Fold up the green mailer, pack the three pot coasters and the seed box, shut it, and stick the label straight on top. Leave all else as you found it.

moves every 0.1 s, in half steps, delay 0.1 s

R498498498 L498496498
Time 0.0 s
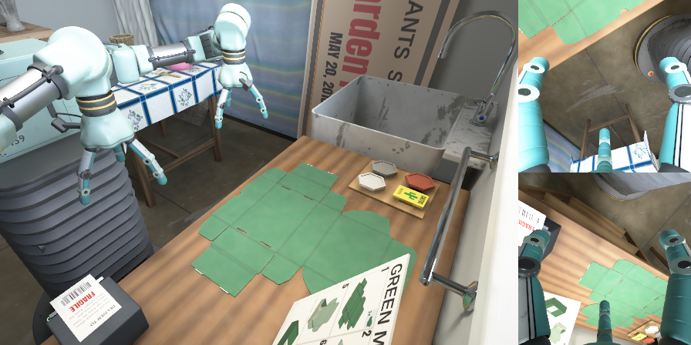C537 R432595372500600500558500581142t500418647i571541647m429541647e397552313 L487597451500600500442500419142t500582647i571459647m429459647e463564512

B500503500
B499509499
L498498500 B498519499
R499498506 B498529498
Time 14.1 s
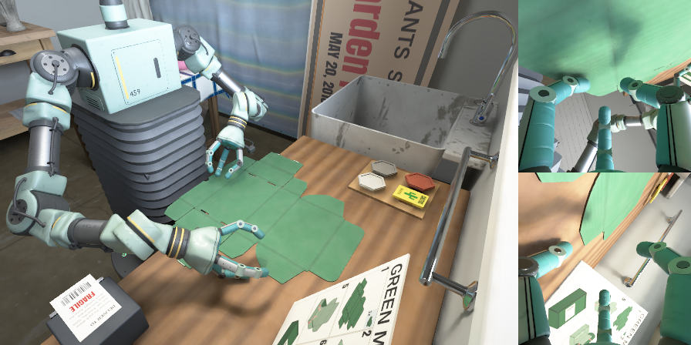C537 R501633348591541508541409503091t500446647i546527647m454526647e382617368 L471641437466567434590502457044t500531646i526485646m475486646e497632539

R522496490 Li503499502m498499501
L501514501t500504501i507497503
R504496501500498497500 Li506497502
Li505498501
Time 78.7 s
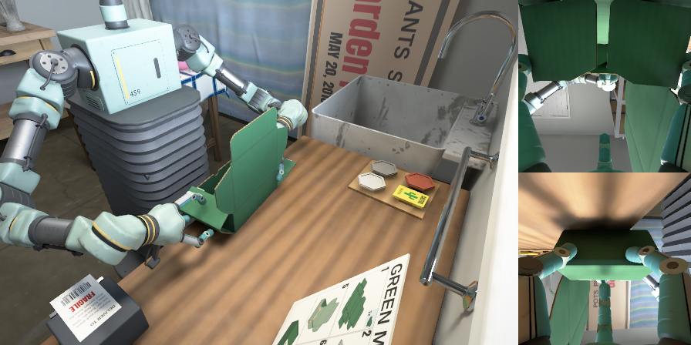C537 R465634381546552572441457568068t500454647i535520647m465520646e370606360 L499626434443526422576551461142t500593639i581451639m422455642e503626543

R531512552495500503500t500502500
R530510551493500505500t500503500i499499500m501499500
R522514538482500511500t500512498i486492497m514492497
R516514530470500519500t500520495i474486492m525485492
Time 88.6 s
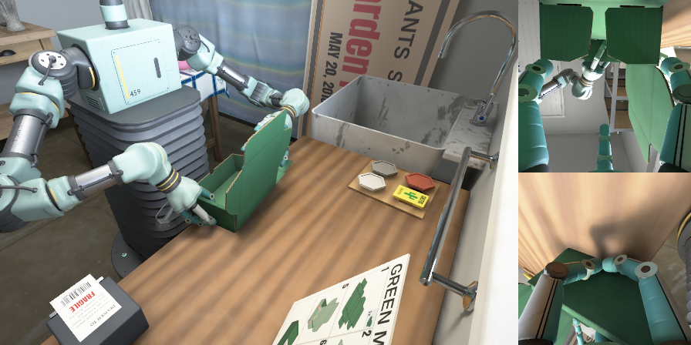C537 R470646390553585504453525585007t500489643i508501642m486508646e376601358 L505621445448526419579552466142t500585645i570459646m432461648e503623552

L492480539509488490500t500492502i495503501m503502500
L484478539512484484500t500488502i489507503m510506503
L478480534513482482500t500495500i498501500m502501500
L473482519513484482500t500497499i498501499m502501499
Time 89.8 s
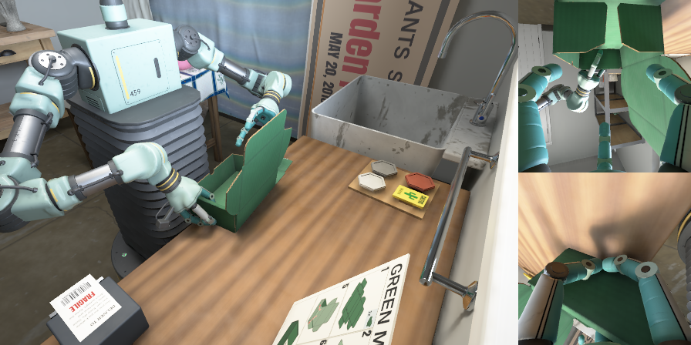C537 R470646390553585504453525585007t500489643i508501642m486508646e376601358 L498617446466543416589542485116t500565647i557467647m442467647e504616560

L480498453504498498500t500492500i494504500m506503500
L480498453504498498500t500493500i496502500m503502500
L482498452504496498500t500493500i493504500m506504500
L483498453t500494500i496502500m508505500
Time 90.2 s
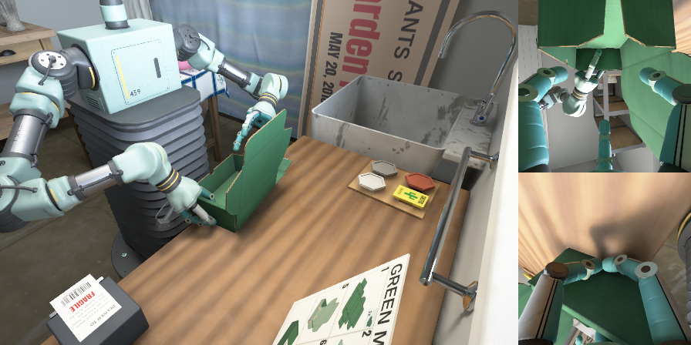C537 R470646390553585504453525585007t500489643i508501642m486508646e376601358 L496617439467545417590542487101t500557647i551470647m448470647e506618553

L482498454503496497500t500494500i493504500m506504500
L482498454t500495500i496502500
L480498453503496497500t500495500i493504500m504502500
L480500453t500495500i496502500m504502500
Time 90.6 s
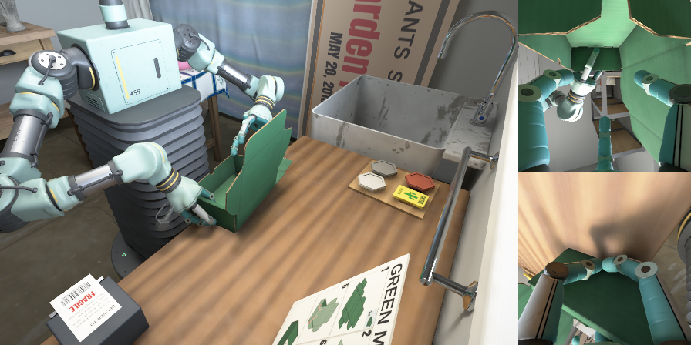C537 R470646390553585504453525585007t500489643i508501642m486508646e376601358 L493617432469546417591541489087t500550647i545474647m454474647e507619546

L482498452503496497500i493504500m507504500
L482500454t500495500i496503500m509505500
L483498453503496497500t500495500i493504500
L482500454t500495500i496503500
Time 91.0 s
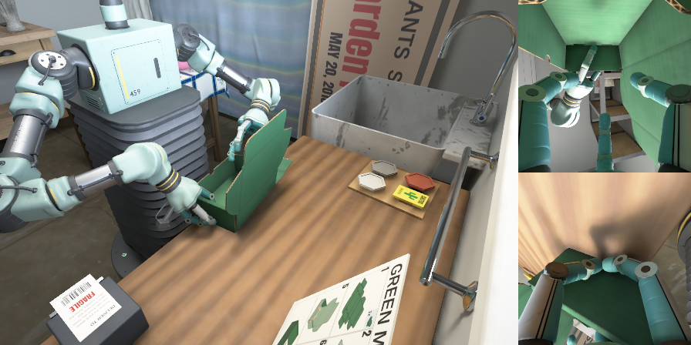C537 R470646390553585504453525585007t500489643i508501642m486508646e376601358 L491618425471548417591540491072t500544647i539478647m462478647e508621537

L482498454503496497500t500494500i493504500m505503500
L482498454t500494500m505503500
L480498453503498497500t500494500i492504500m505503500
L482498454504498498500t500494500i495503500m505503500
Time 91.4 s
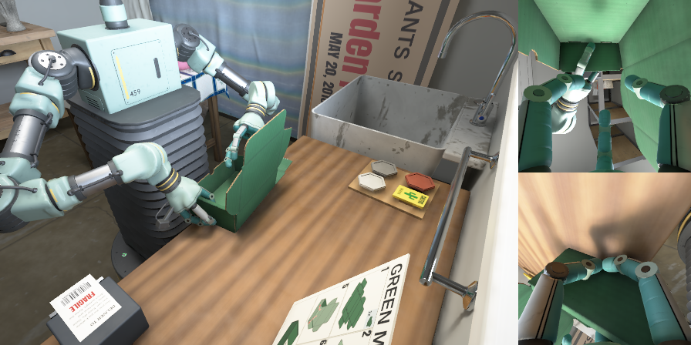C537 R470646390553585504453525585007t500489643i508501642m486508646e376601358 L489618419472549417592539492060t500538647i533481647m467481647e508621530

L482500454504498498500t500494500i495503500m505503500
L483500456504496498500t500494500i495503500m505503500
L483502456t500494500i495503500m505503500
L482504454t500494500i495503500m505503500
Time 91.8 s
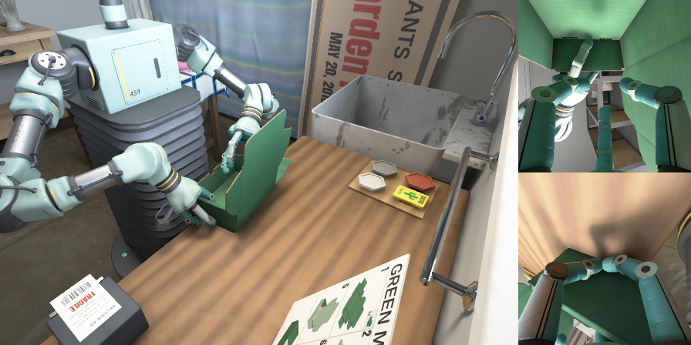C537 R470646390553585504453525585007t500489643i508501642m486508646e376601358 L486618411474551418592538495044t500530647i526485647m474485647e508621522

L483506450501498499500t500494500i495503500m505503500
L480508447t500494500i495503500m505503500
L482510444t500494500i495503500m508505500
L480514445t500494500i495503500m505503500
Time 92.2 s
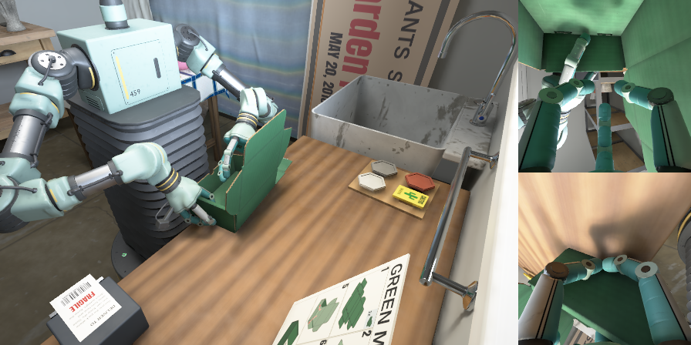C537 R470646390553585504453525585007t500489643i508501642m486508646e376601358 L484619404475552418592538496032t500523647i521488647m479488647e506622514

L481516443t500494500i495503500m506503500
L480516445t500494499i495503499m506503499
L481518446t500494499i495503499m506503499
L483520450t500495500i495503500m505503500
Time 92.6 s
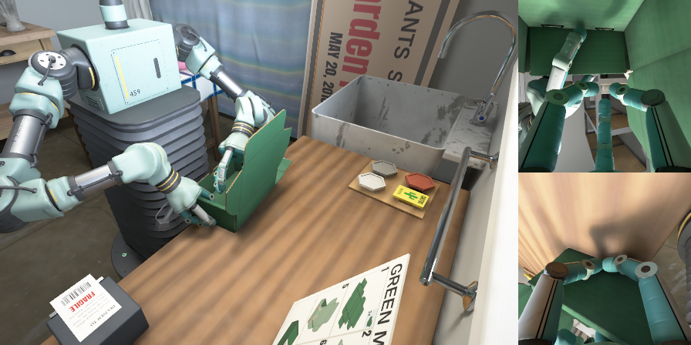C537 R470646390553585504453525585007t500489643i508501642m486508646e376601358 L481622394475552418592538496015t500515647i514492647m487492647e503623506

L486520456t500496500i496502500m504502500
L490514469t500496500i496502500m504502500
L493508483t500495500i495503500m505503500
Lt500495500m505503500
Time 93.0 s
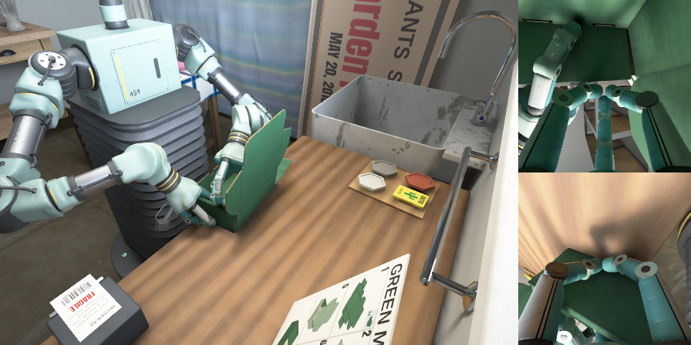C537 R470646390553585504453525585007t500489643i508501642m486508646e376601358 L479625387475552418593538496004t500509647i509495647m492495647e500624500

Lt500496500i495503500
Lt500495498i494503497m506504497
Lt500495497i494504496m507504496
Lt500494497i494504496
Lm507504496
hold
hold
L502498504
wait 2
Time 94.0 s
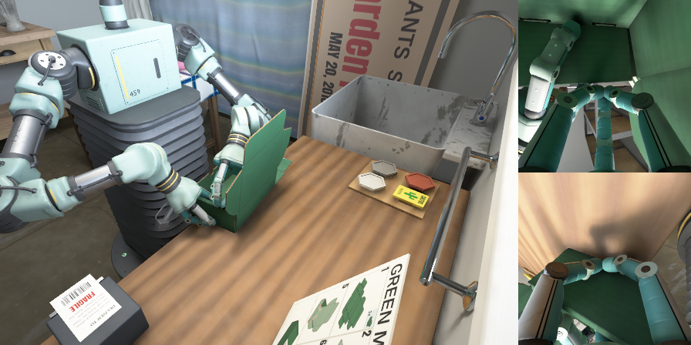C537 R470646390553585504453525585007t500489643i508501642m486508646e376601358 L478626387475552418593538496000t500507647i507496647m494496648e500624499

L500496503t500495498
Li494503497
Lm506504496
L497498503t500496497
L497502503500498500500m506503497
L497506503
L499508504m506503497
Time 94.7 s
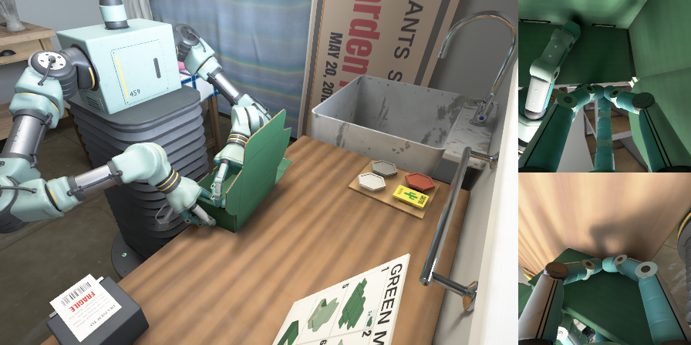C537 R470646390553585504453525585007t500489643i508501642m486508646e376601358 L479626387475552418593538496000t500507647i507496647m494496647e500624499

L500510503500498500500
L500510503
L500510503500498500500t500496498
L499512504500498500500i495504497
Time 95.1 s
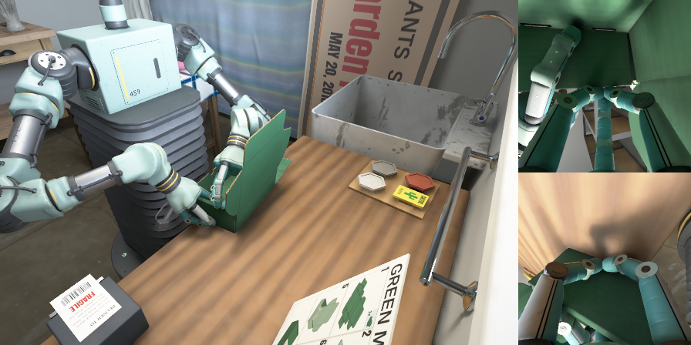C537 R470646390553585504453525585007t500489643i508501642m486508646e376601358 L479627387476552418593538497000t500507647i506495647m493496648e499625500

Ri495502498 L500514503500496500500i496504497
L499518501m506503496
L499520501t500485492i484512488m520511486
L497524503t500475483i472519474m532518471
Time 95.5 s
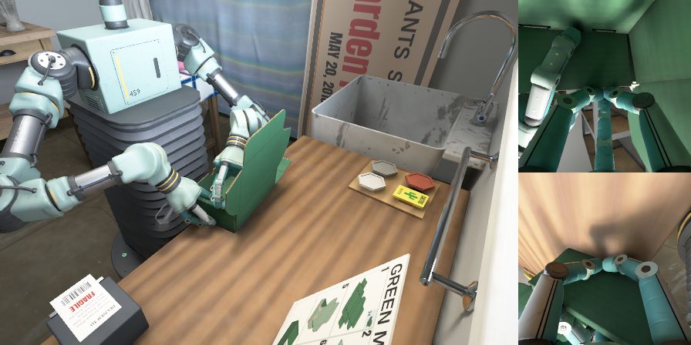C537 R470646390553585504453525585007t500489643i508501642m486508646e376601358 L479628387477551417593538498000t500506646i505494646m493496648e498626500

Ri494501498m511493494 L497526503503498500500t500471478i467523465m538522462
Rt500504498i492500497m512492493 L497528503
Rt500505498i491500496m514491492 L497530503503496500500
Rt500506497i490499495m514491491 L497534503
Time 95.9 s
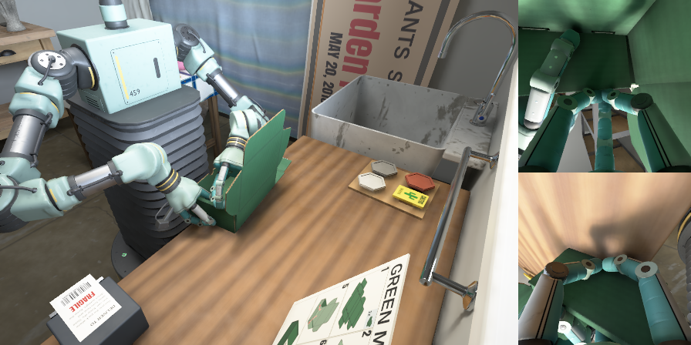C537 R470646390553585504453525585007t500489643i508500642m487508646e376601358 L479628387478551417593537498000t500503645i502493645m493496647e498627500

Rt500507497i489499495m515490491
R500496503500500500500
R500498500 L500498500500500500500
L499498501503500500500t500473480
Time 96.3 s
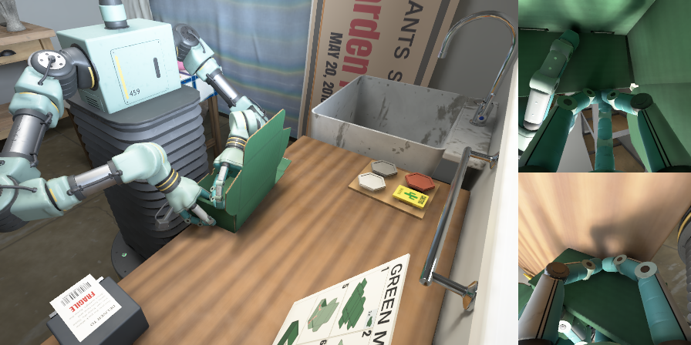C537 R470646390553585504454526585007t500489644i508500642m487508646e376601358 L479628387479550416593537498000t500502645i502493645m493497647e497627501

hold
hold
hold
L499500501500498500500t500473479
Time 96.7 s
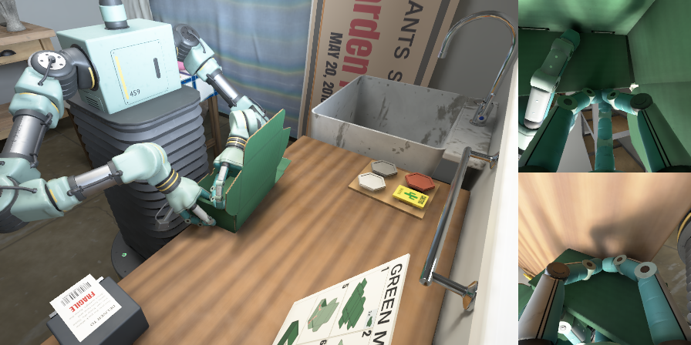C537 R470646390553585504453525585006t500490644i508500642m486508646e376601358 L479628387478551417593537499000t500503645i502493645m493497647e498627500

Rt500504498i492501497m512492493 L497500503501498501500
Rt500503499i494502498m511493494 L496504502
L495510503504498501500
L495516503
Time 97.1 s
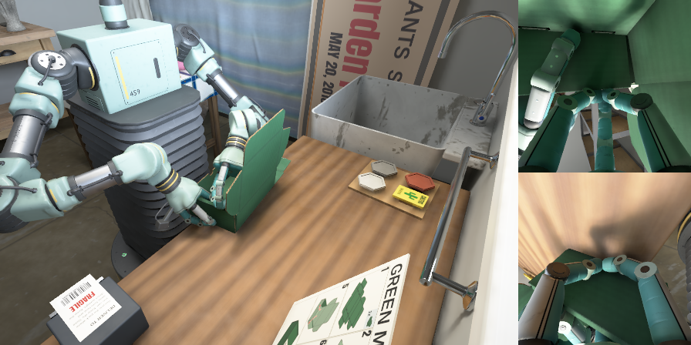C537 R470646390553585504453525585007t500490644i508500642m486508646e376601358 L479628387479551417593537499000t500503645i502493645m493497647e498627500

L493520505
L492526503
L492532503
hold
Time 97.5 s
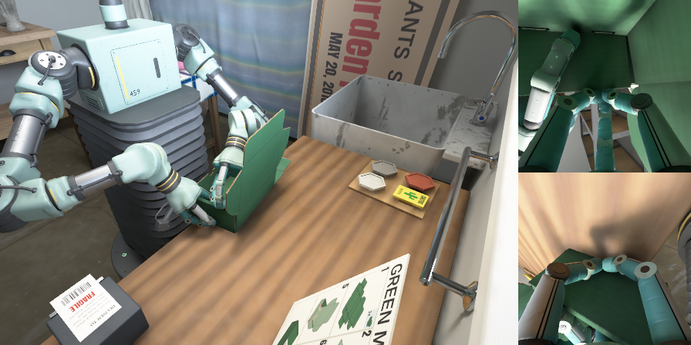C537 R470646390553585504453526585007t500490644i508500642m486508646e376601358 L479628387480551416593537500000t500503645i502493645m493497647e497627500

L492532503506498502500
hold
hold
Rt500504498i493501498m511492494
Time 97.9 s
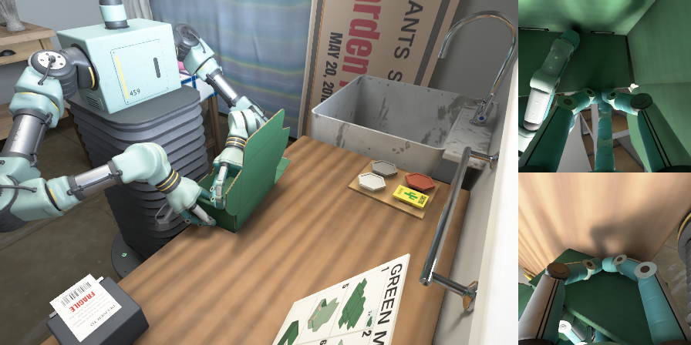C537 R470646390553585503454526585007t500490644i508500642m486508646e376601358 L479628387480551416593537500000t500503645i502493645m493497647e497627500

Rt500505497i491501496m513491492
Rt500506496i490500495m514490491
Rt500507496i489500495m515489491
hold
Rm515490491
Rt500506497i490500495m514490491 L492530503t500475481i470523469m537520465
Rt500507497m515490491 L492514503t500479486i475521476m532518473
Ri489500495 L492496503t500482488i478519480m529516477
L494482510t500484490i480517483m527515480
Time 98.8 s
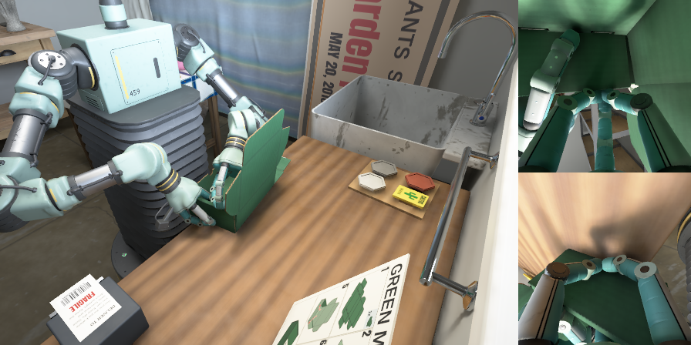C537 R470646390553585504453525585006t500490644i508500642m487507646e376601358 L479628387480551416593537500000t500503645i502493645m493497647e497627500

L494470519t500484490i480515484m526514481
R500498503 L502462537t500489493i485512488m520511486
Rt500502499i494503498m510492494 L512460553t500497498i495507496m510505494
L514464566t500511500i510498500m495496498
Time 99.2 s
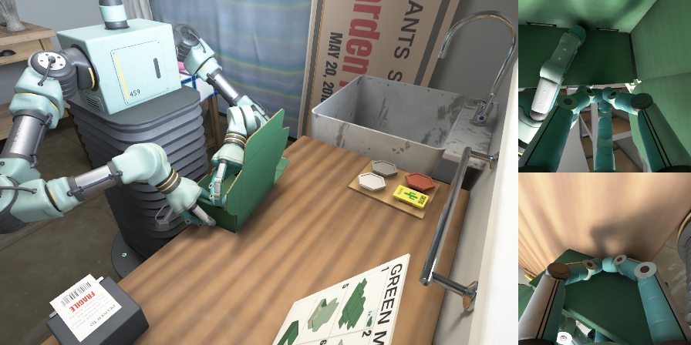C537 R470646390553585504453525585006t500490644i507500642m486508647e376601358 L478626389480553418593538501000t500504646i503493646m493497648e499625500

L516466570t500505501i505501501m499498499
L517470571t500511501i511497501m493494500
L517474571t500504501i505499501m496497501
L515478564t500511500i510495500m490494500
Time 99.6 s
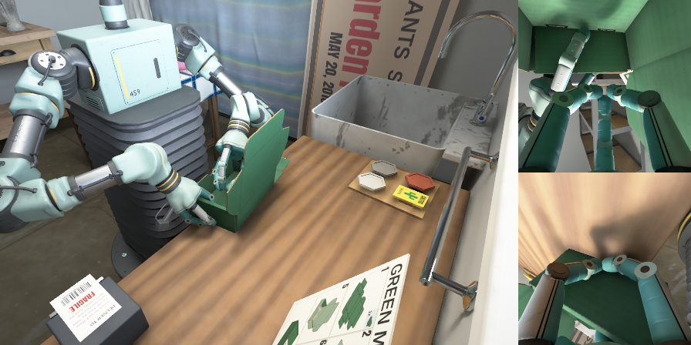C537 R470646390553585504453525585007t500490644i508500642m486508647e376601358 L480621397480553417593538502006t500511646i509494646m491495646e503624507

L513482557499502501500t500502500i502499500m497499500
L511486547t500509500i508495500m492495500
L510490541t500502500i503498500m497498500
L509494538497502500500t500510500i510494500m491495500
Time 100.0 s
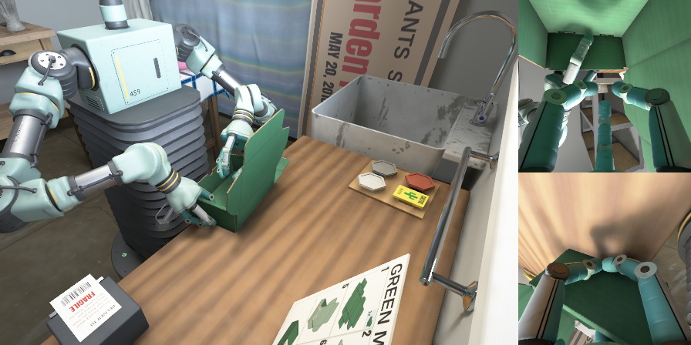C537 R470646390553585504453525585006t500490644i508500642m486508647e376601358 L483618407479552417592538501023t500520647i517490647m483490647e505623515

L508496536496502502500t500502500i503499500m498499500
L509496538t500509500i508495500m492495500e505498542
L509496538497502503500t500502500i502499500m498499500
L509496538t500510500i509495500m491495500
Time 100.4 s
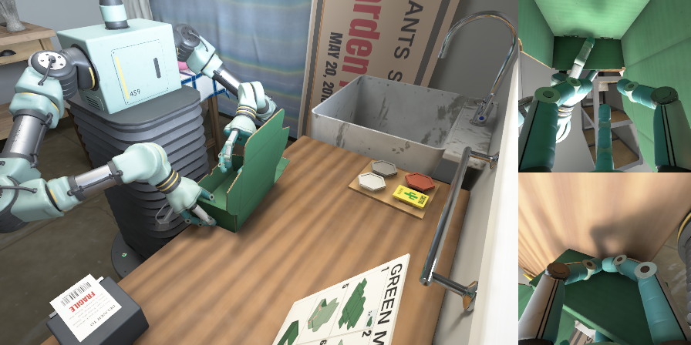C537 R470646390553585504453525585006t500490644i508500642m486508647e376601358 L484618412478551417592539500039t500527647i524486647m477487647e506624521

L508496536499504501500t500502500i502499500m498499500
L508496536t500509500i508495500m491495500
L508496536497502500500t500502500i502499500m498499500
L509496538497502500500t500510500i509495500m491495500
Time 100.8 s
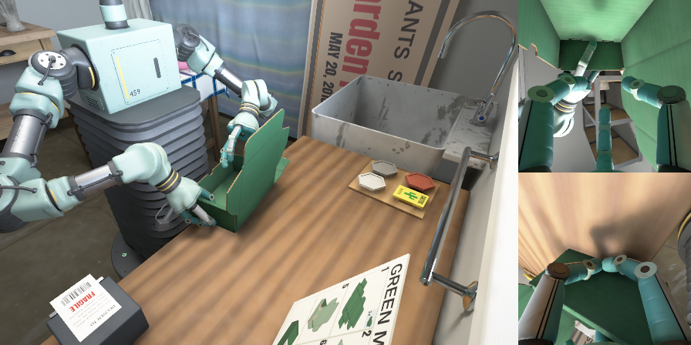C537 R470646390553585504453525585007t500490644i508500642m486508647e376601358 L486618417477550417592540498051t500534647i529483647m471483647e507623527

L509496538496502502500t500502500i502499500m498499500
L511496536t500509500i508495500m492495500
L511498536t500502500i502499500m498499500
L509498535499502501500t500510500i509495500m491495500
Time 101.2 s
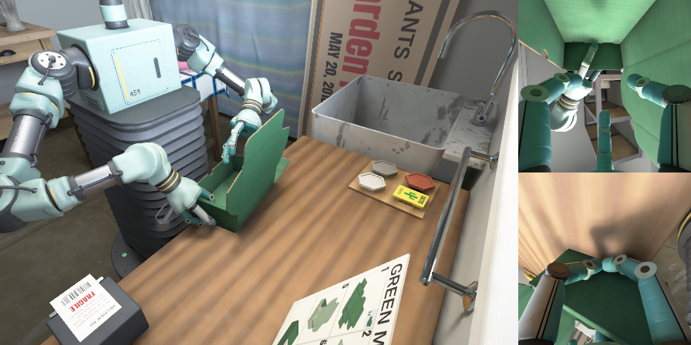C537 R470646390553585504453525585007t500490644i508500642m486508647e376601358 L487617423476549416592540497067t500542647i536479647m464479647e507623533

L508498536499502501500t500502500i502499500m498499500
L508496536499504501500t500509500i509495500m491495500
L508496536t500502500i503498500m497498500
L509496538497502500500t500510500i509494500m491494500
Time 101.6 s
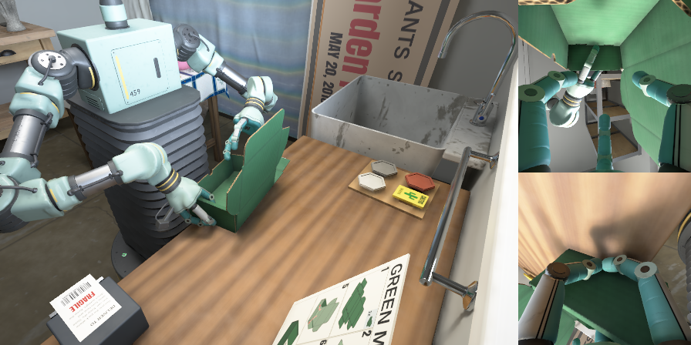C537 R470646390553585504453525585007t500490644i508500642m486508647e376601358 L489617427475548416591541496079t500548647i541476647m459476647e506622539

L508496536496502502500t500504499i503498499m497498499
L511496536496502502500t500511499i509495499m490495499
L509496535t500503500i503498500m496498500
L509496535499502501500t500510500i510495500m490495500
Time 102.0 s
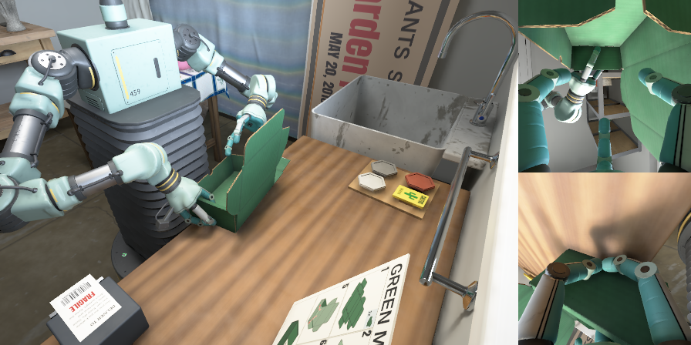C537 R470646390553585504453525585007t500490644i508500642m486508647e376601358 L490617433473547416591541494098t500557647i549472647m451472647e506622545

L508496536499502501500t500501500i502499500m499499500
L508498536499502501500t500508500i507496500m493496500
L508496536496502502500t500502500i501499500m499499500
L508498536t500509500i508495500m492495500
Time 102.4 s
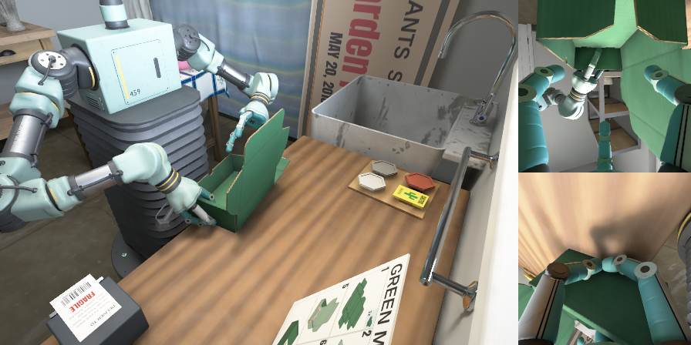C537 R470646390553585504453525585007t500490644i508500642m486508647e376601358 L492617439472546416591542493112t500564647i555468647m444468647e505620551

L511498536497502500500t500504500i502499500m499499500
L511498536499502501500t500509500i508495500m492496500
L509496535499504501500t500503500i502499500m498499500
L509496535t500508500i508495500m492495500
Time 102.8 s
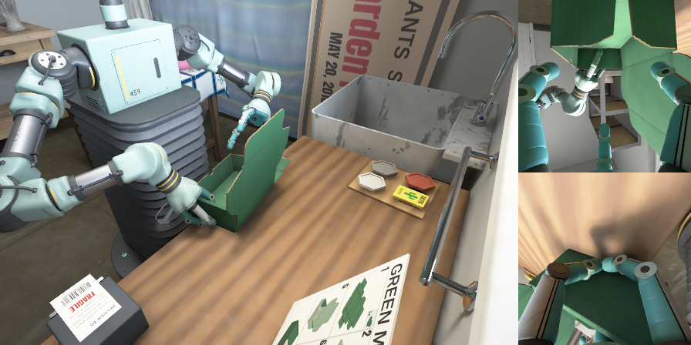C537 R470646390553585504453525585007t500490644i508500642m486508647e376601358 L493617444471544415590542491127t500573647i561464647m439465647e504619558

L508498534497502500500t500503500i502499500m498499500
L509498529497502500500t500508498i508496498m492495498
L509498526t500509496i508495496m492495496
L505498518499502501500t500508497
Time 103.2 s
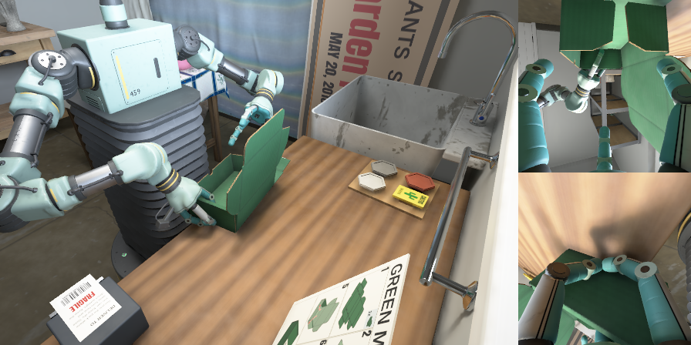C537 R470646390553585504453525585007t500490644i508500642m486508647e376601358 L495616448470544415590543490140t500579647i567461647m433461647e502617563

Rm510491494
hold
Li501500500m499500500
hold
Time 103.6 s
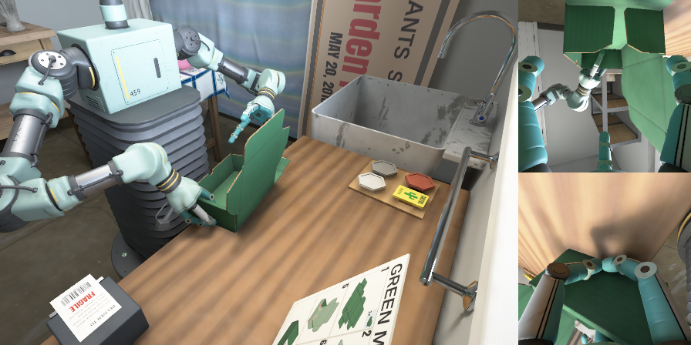C537 R470646390553585504453525585007t500490644i508500642m486508647e376601358 L496616451469543415590543489142t500588644i575456643m425456643e502617565

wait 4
L497498500
hold
hold
L502500504497502500500t500504498i503498498m497498498
L508502509
L512504511495504503500t500507495i506496495m494496495
L515506510493506505500t500502498i502499498m498499498
